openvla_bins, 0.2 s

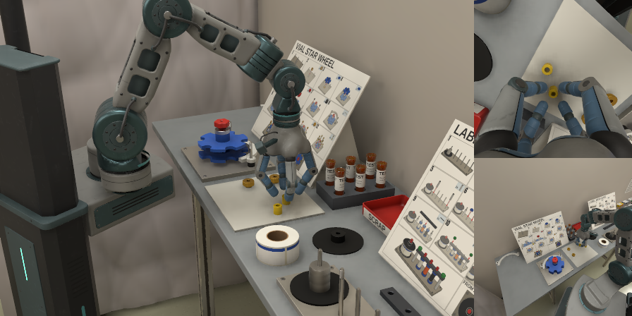R 113 70 1439, 3 92 40, -12 -39 91, 36, tips 0 -28 158, 28 0 157, 0 28 158, -27 0 157. Base. Camera 687, -4 -92 -40

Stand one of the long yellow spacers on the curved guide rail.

128 132 130 128 128 128 58 128 128 128 128 128 128 128 128 128 128 128 128 128 128 128
